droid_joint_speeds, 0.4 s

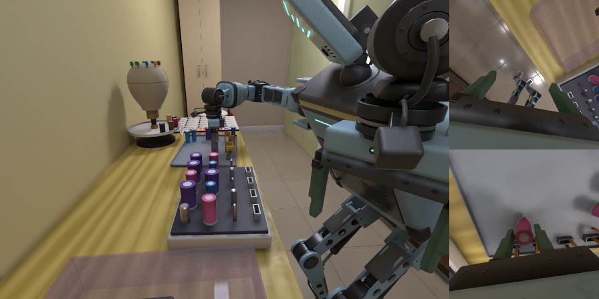R joints 122 82 -86 117 -89 93 -133, 425 -427 58, 0 0 -100, -21 -98 0, 41. L joints 19 126 31 119 126 -84 69, 404 331 219, 0 0 -100, 47 -88 0, 110. Torso joints 314. Base. Camera 619 498 414, -23 -90 -38, -97 26 -2

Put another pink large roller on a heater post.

[0.00, 0.00, 0.00, 0.00, 0.00, 0.00, 0.00, 0.75, 0.00, 0.00, 0.00, 0.00, 0.00, 0.00, 0.00, 0.00, 0.000, 0.000, 0.000, 0.000]
